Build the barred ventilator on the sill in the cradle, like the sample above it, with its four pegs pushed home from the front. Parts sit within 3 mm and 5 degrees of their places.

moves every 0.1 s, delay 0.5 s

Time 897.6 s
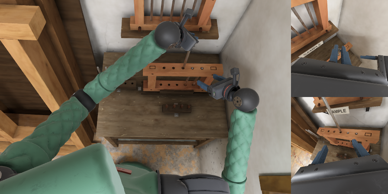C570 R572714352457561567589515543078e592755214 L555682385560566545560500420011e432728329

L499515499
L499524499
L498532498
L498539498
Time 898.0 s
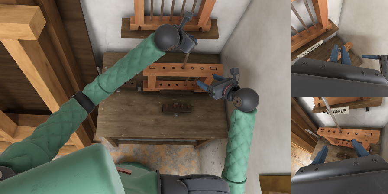C570 R572714352457561567589515543078e592755214 L555687385560566545560500420011e430730327

L498542498
L499544498
L499544498
L498543499
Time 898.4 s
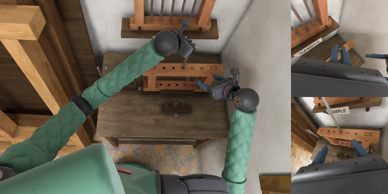C570 R572714352457561567589515543078e592755214 L555698385560566545560500420011e426735322

L498543498e491510486
L499537498e493507489
L498532498
L498522499
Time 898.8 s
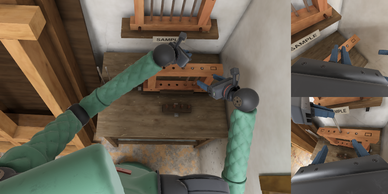C570 R572714352457561567589515543078e592755214 L555718385560566545560500420011e421742314

L499515498
L499511498
L499508499
L499504499
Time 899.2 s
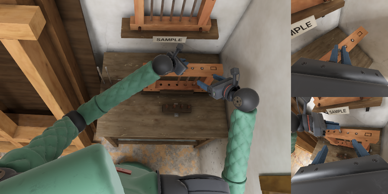C570 R572714352457561567589515543078e591755214 L555735385560566545560500420011e417747308

hold
hold
hold
hold
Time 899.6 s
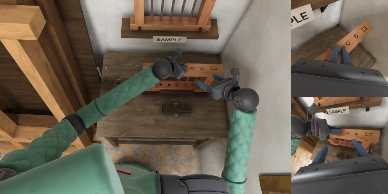C570 R572714352457561567589515543078e591755214 L555742385560566545560500420011e416748305

hold
L498497498
hold
hold
L499498499500500500517
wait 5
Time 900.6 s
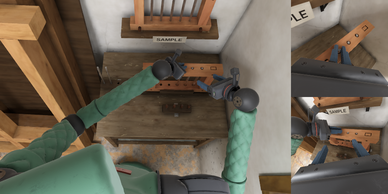C570 R572714352457561567589515543078e591755214 L554742385560566545560500420011e416748305

hold
L495491495
L489483492
L482481492500499500500
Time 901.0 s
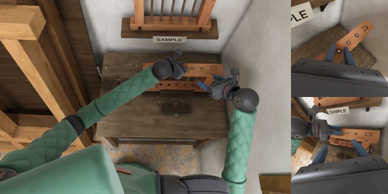C570 R572714352457561567589515543078e591755214 L554742385560566545560500420028e416748305

L474483493500497500500
L462488496500495500500
L451494500499493499500
L447499502499491499500
L445501504499490499500
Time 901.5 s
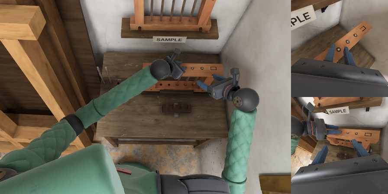C570 R572714352457561567589515543078e591755214 L550737382560566545561500421028e413748305

L445503504499490500500
L446504504499490500500
L445506504499489500500e469503483
L445506504500488500500e470502482
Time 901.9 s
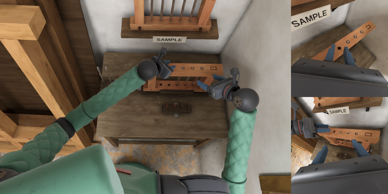C570 R572714352457561567589515543078e591755214 L531734383555566551569499427028e400751300

L445507504500488500500
L445508503500488501500
L445509502500488501500
L445510501500488501500
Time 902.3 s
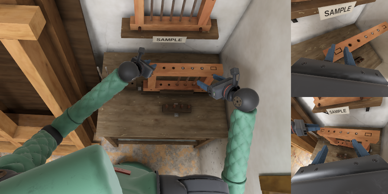C570 R572714352457561567589515543078e592755214 L504737385546567559580497441028e386753291

L446511500501488501500
L445512500501488501500
L447513499501488501500e476497476
L453513499501490501500
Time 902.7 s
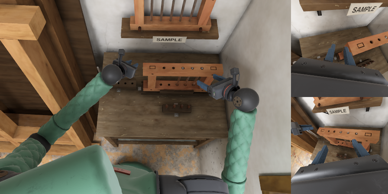C570 R572714352457561567589515543078e592755214 L483740387535567565589497454028e372754281

L465514501501492501500
L479514504501495501500
L491513506
L498514507500499500500
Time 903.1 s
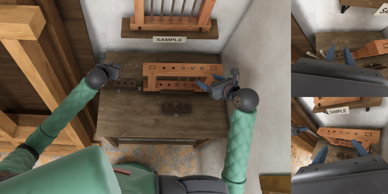C570 R572714352457561567589515543078e592755214 L460746388523567571596499471028e361753269

L501511505
L501507502
L499503500
hold
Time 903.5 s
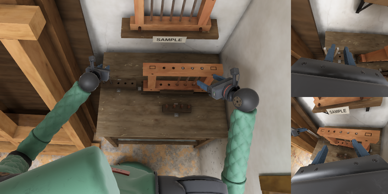C570 R572714352457561567589515543078e592755214 L449752390516566573598500478028e357753263

L499498499
hold
hold
hold
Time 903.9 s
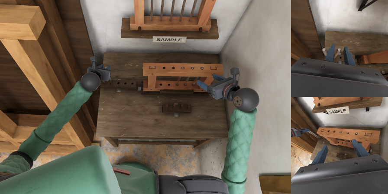C570 R572714352457561567589515543078e592755214 L450756392516567573598500479028e358754263

L499499499
hold
L499499499
hold
hold
L499499499500500500472
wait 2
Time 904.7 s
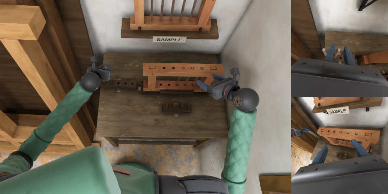C570 R572714352457561567589515543078e592755214 L450756392516567573598500479028e358754263

hold
hold
hold
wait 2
L499491499
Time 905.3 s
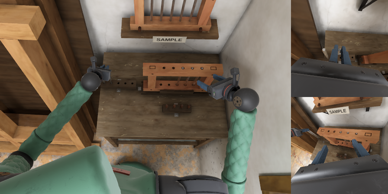C570 R572714352457561567589515543078e592755214 L450756392516567573598500479011e358754263

L499482499
L499473499
L501467499501500500500
L508462500501501501500
L516461502502502501500e510496529
L527459503502504502500
L534460503502505503500
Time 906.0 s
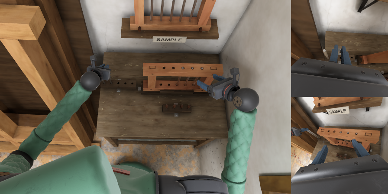C570 R572714352457561567589515543078e592755214 L450752392516567573598500479011e358753266

L538460504503505503500
L539461503503506503500
L540460503503507503500
L539461503502507502500
